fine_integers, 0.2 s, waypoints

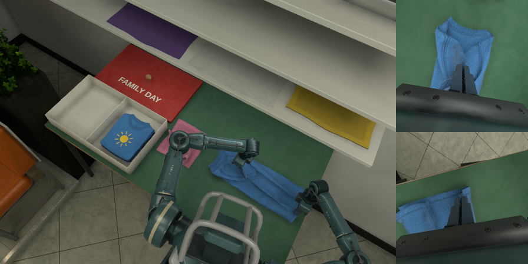R 435 -256 69, -27 1 -96, -96 3 27, 3. L 493 99 128, 7 20 -98, 100 -3 6, 3. Base. Camera -134 31 1420, 45 20 -87, 50 -87 5
43492,-25551,6942,20397,-21128,-2857,254,49285,9919,12788,-21699,-21114,-2888,285,0,0,0

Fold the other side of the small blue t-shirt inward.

44548,-25592,6259,20184,-20903,-3224,174,51759,9847,11140,-21565,-20892,-2427,238,-13,16,0
